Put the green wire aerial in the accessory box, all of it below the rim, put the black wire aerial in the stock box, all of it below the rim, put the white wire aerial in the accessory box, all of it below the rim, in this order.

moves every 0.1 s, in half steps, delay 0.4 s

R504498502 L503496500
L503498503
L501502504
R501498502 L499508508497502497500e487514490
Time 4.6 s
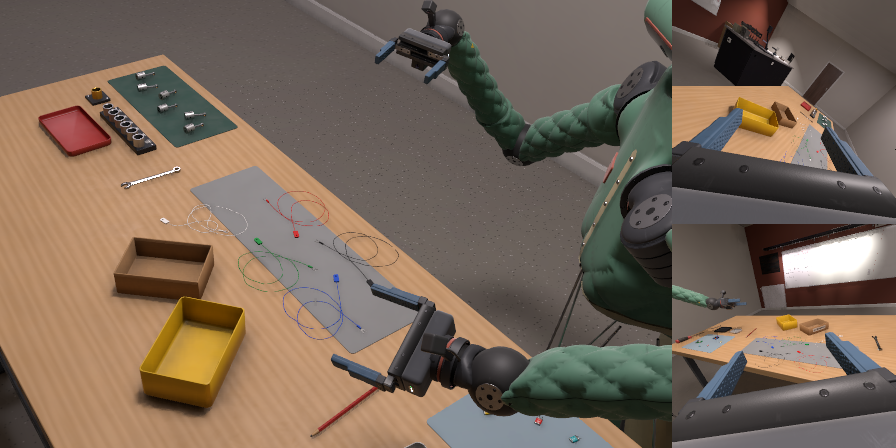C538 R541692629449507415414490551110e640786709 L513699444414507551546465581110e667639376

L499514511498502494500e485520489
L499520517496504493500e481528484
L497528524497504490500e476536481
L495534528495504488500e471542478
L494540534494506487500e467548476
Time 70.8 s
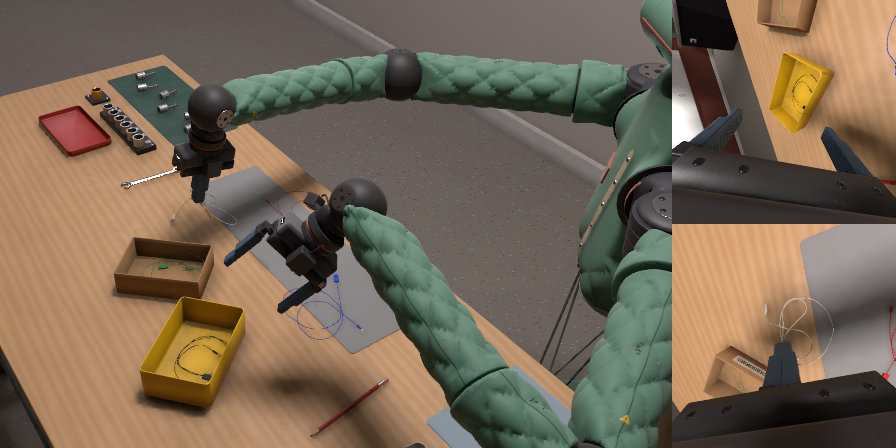C538 R438733565477597501580518558000e545702646 L475713477428568493569572489110e582697377

R498402486497482534500
R494418474497482531500
R489430462500480528500
R483448446505474525500
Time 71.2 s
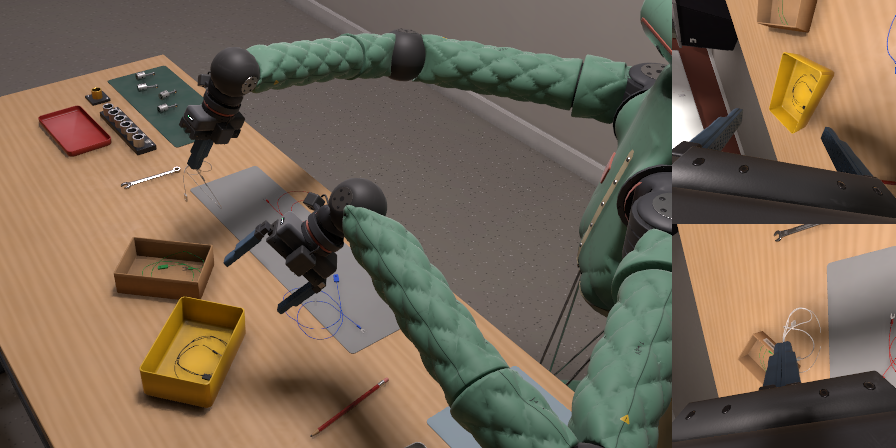C538 R438712564456590495566536566000e547694654 L475713477428569493569572489110e582697377

R480460436510472521500
R477474423513470518500
R476484416513472518500
R475494414513472518500
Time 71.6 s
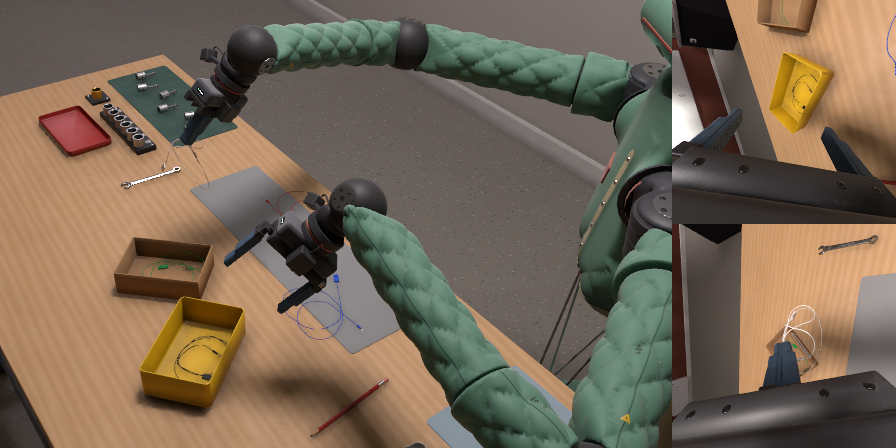C538 R436696557440579487547548574000e548688657 L475713477428569492569572489110e582697377

R477496420511474517500
R484498440509480514500
R489496462505488509500
R496496485
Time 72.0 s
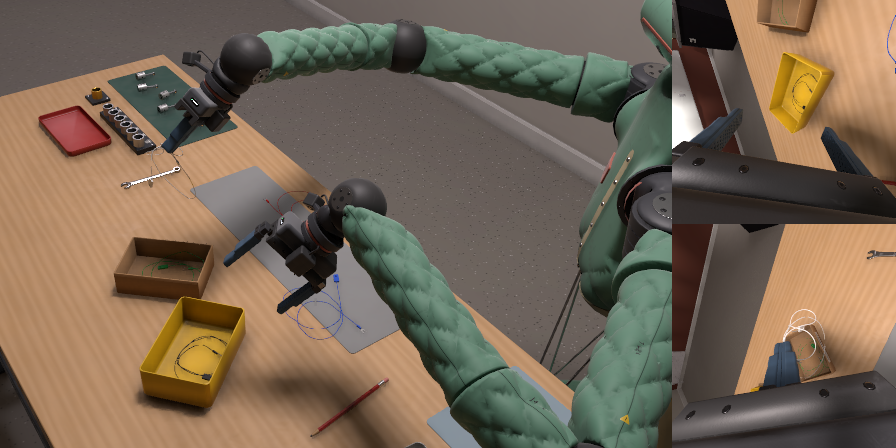C538 R430692541433572481524545586000e545685647 L475713477428569493569572489110e582697377

hold
hold
R504496502
hold
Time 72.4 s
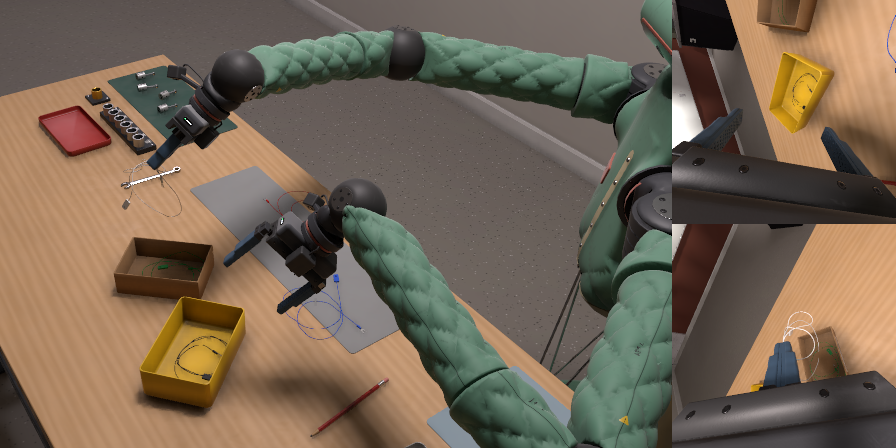C538 R426692529431568476510541591000e543685638 L475713477428569493569572489110e582697377

R503496500
hold
hold
hold
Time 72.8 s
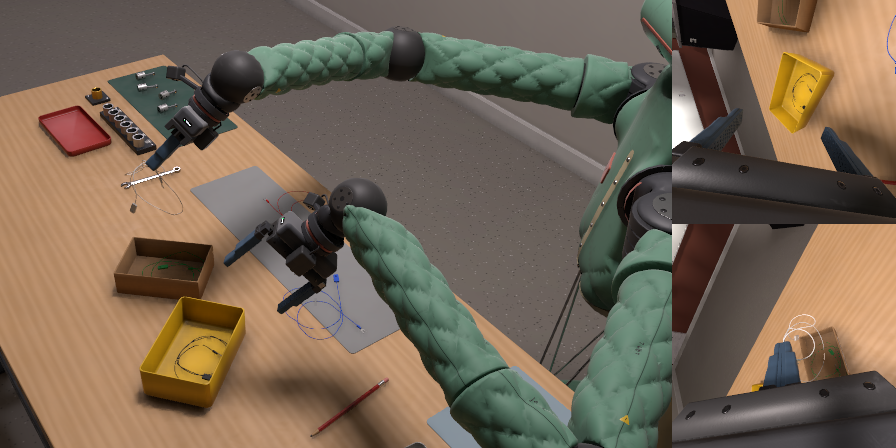C538 R426692529431568476510542590000e543685637 L475713477428568492569572489110e582697377

hold
R504496502
hold
hold
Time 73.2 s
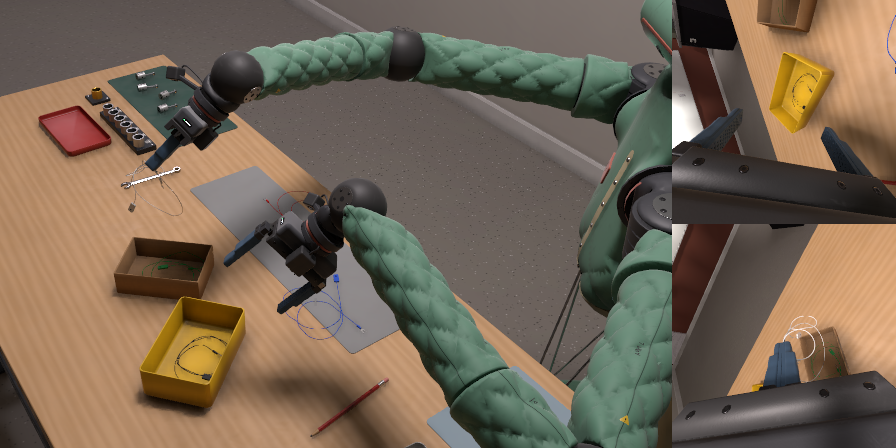C538 R426692529431568476510542590000e543685637 L475713477428569492569572489110e582697377

hold
hold
hold
hold
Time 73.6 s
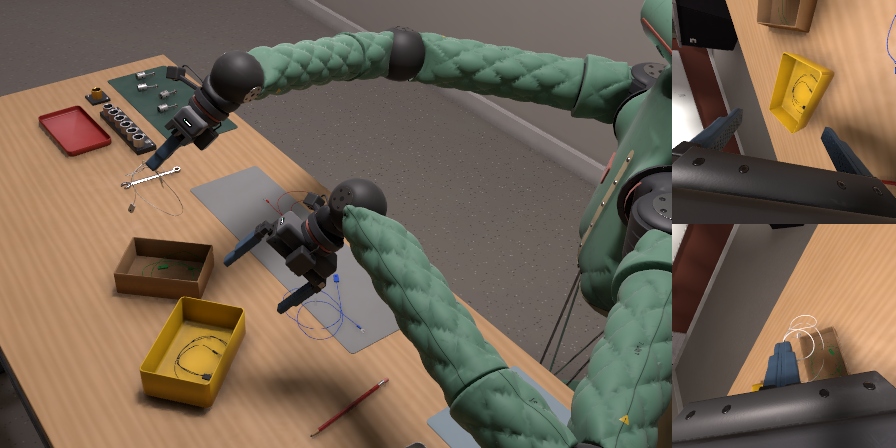C538 R426692529431568476510542590000e543685637 L475713477428569493569572489110e582697377

hold
hold
hold
hold
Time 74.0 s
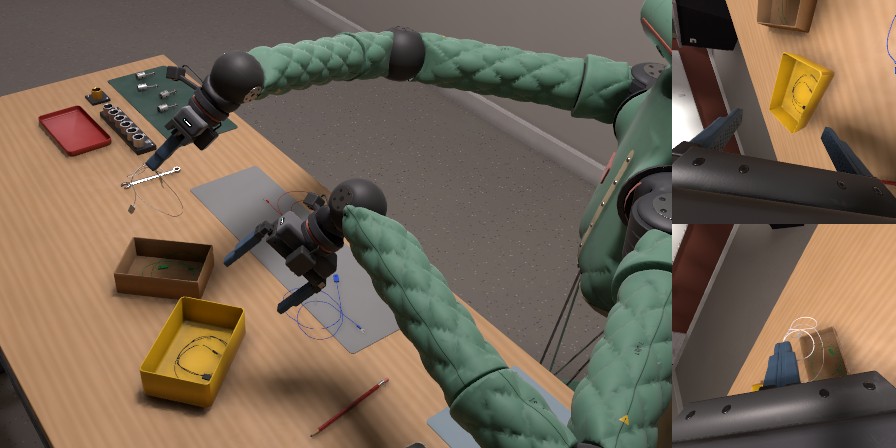C538 R426692529431568476510542590000e543685637 L475713477428569493569572489110e582697377

hold
hold
hold
hold
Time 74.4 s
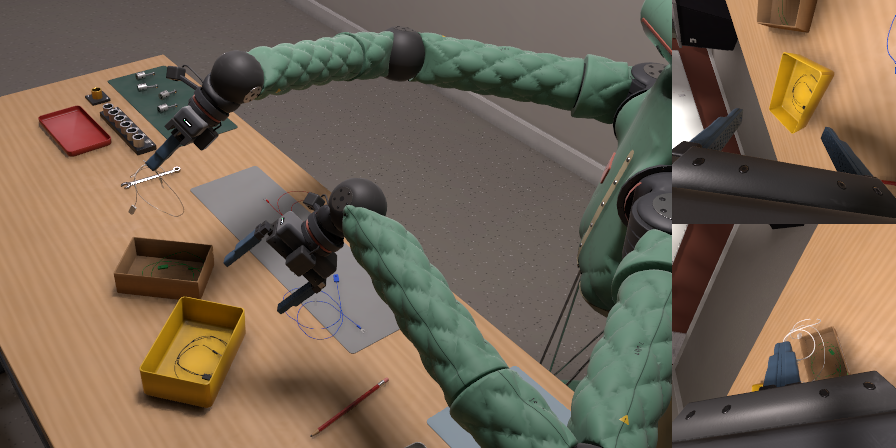C538 R426692529431568476510542590000e543685637 L475713477428569493569572489110e582697377

hold
hold
hold
hold
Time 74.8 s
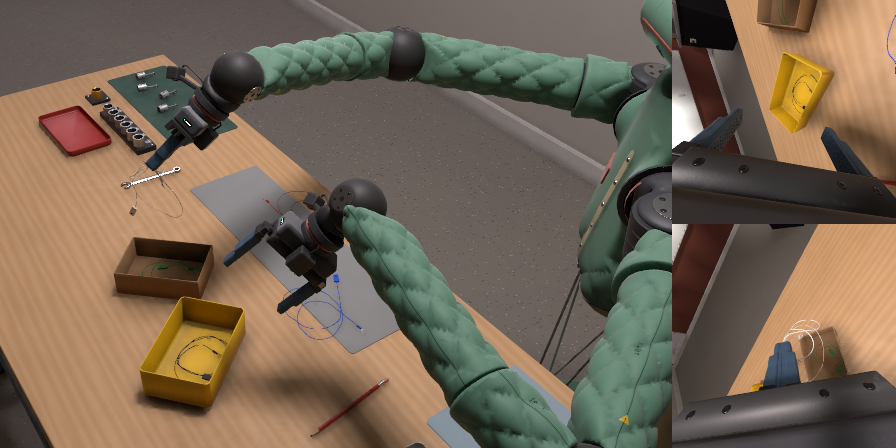C538 R426692529431568476510542590000e543685637 L475713477428569493569572489110e582697377

hold
hold
hold
hold
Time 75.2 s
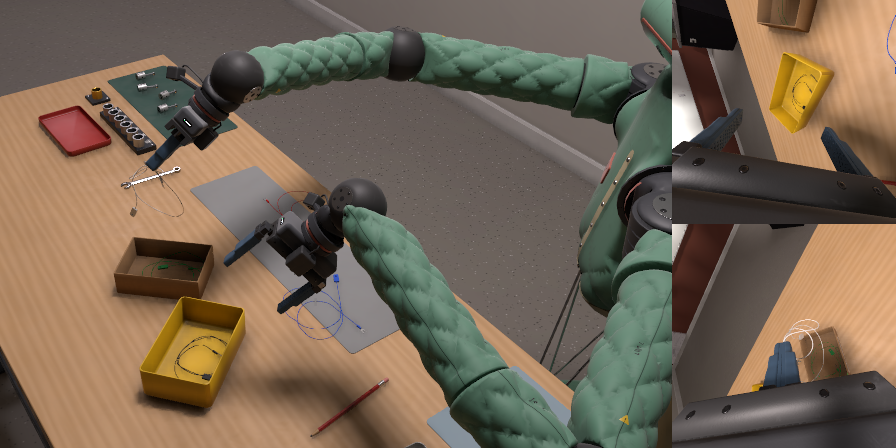C538 R426692529431568476510542590000e543685637 L475713477428569493569572489110e582697377

hold
hold
hold
hold
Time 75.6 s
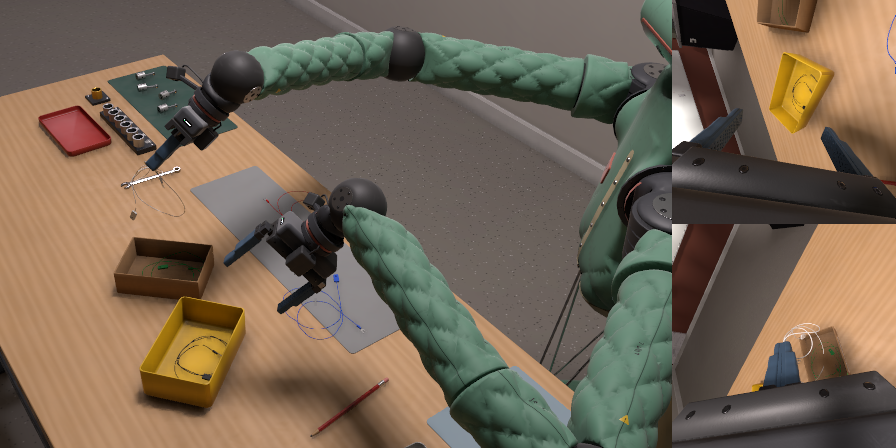C538 R426692529431568476510542590000e543685637 L475713477428569493569572489110e582697377

hold
hold
hold
hold
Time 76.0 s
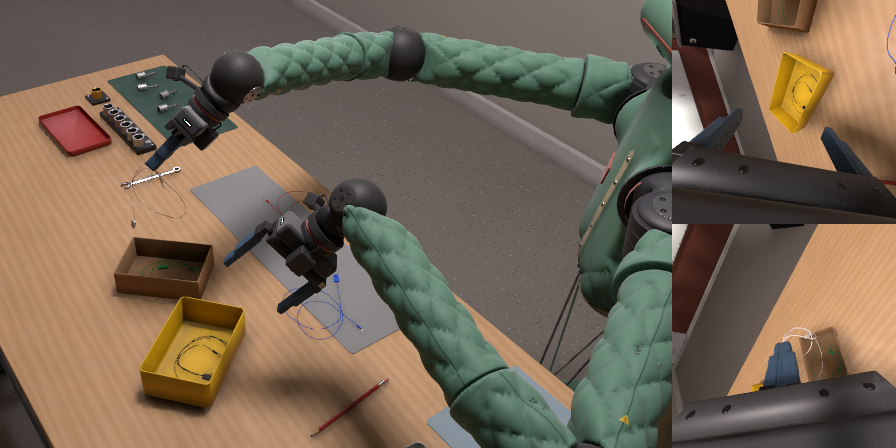C538 R426692529431568476510542590000e543685637 L475713477428569493569572489110e582697377

hold
hold
hold
hold
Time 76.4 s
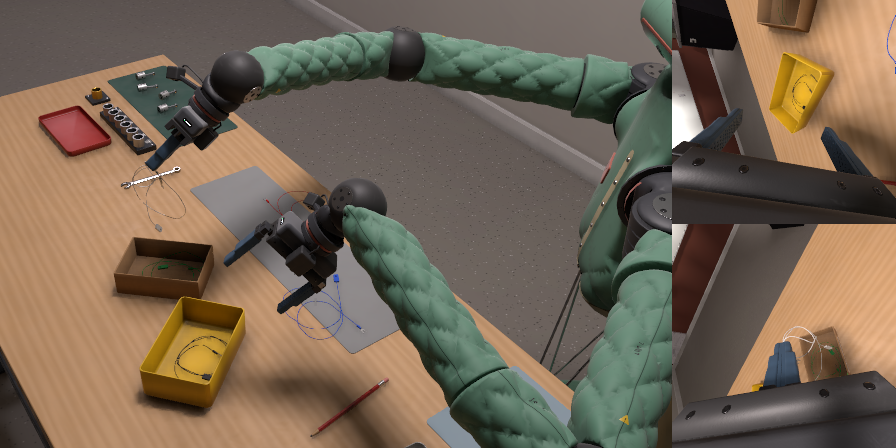C538 R426692529431568476510542590000e543685637 L475713477428569493569572489110e582697377

hold
hold
hold
hold
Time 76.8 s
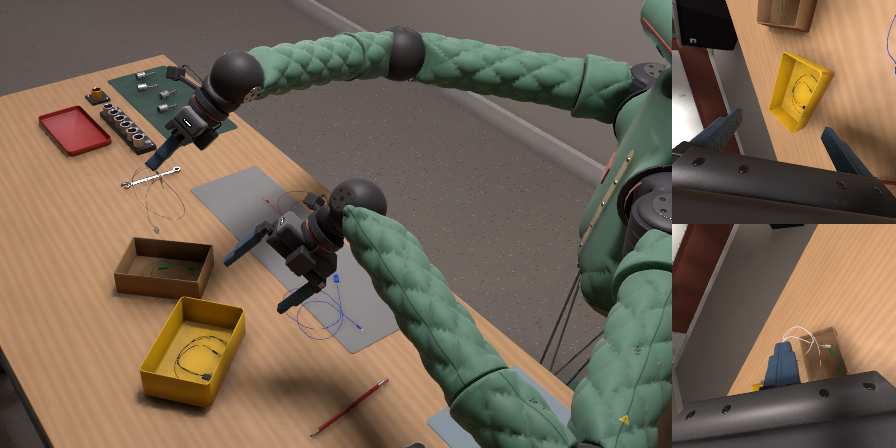C538 R426692529431568476510542590000e543685637 L475713477428569493569572489110e582697377

hold
hold
hold
hold
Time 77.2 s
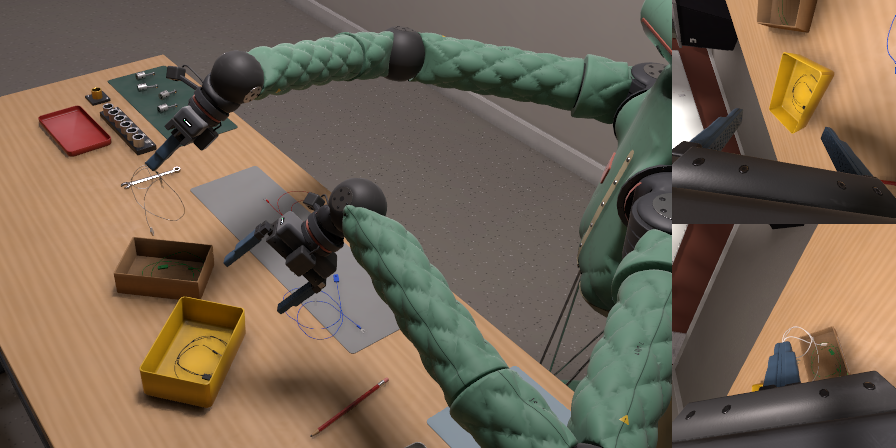C538 R426692529431568476510542590000e543685637 L475713477428569493569572489110e582697377

hold
hold
hold
hold
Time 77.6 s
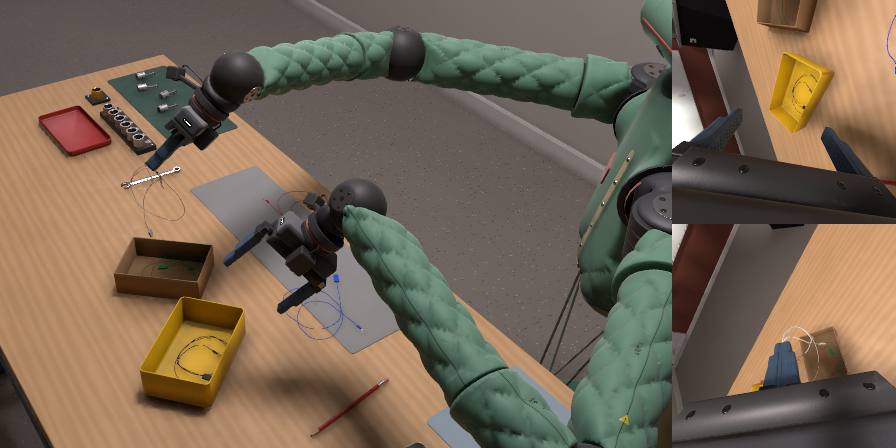C538 R426692529431568476510542590000e543685637 L475713477428569493569572489110e582697377

hold
hold
hold
hold
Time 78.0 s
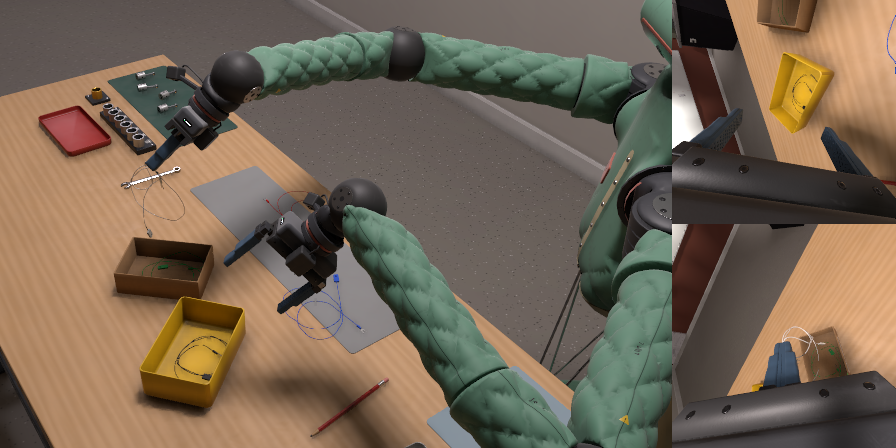C538 R426692529431568476510542590000e543685637 L475713477428569493569572489110e582697377

hold
hold
hold
hold
